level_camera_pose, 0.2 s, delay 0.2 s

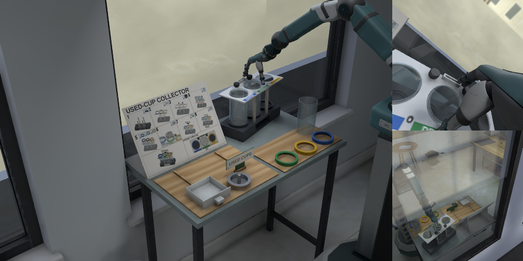R 241 835 1920, -7 100 -2, -61 -2 80, 96, tips 15 -12 123, 21 105 124, 4 106 125. Base. Camera 1077, -1 50 87, 100 3 0
R560709730493600498439498580096t500500500i500500500m500500500 B500500500

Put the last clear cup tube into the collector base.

R578704726495600499443498582096
